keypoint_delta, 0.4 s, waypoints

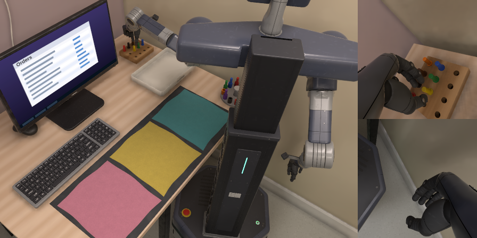R 588 1340 855, -4 95 -29, 12 30 95, 30, tips 15 24 125, 21 69 125, 4 69 125, -12 70 122, -28 72 109. L -184 1025 1453, 1 100 0, 33 0 -94, 19, tips 15 -30 125, 24 -64 125, 7 -64 125, -10 -41 66, -22 -39 59. Base. Camera 1843, 3 74 67, 100 -4 0

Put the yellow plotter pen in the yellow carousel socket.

R500500500501501504499499496t500500500i500500499m500500501r500501500l501500500 L492527507499501497496501505t500501500i500499500m500500500r500500500l500500499 B500500500
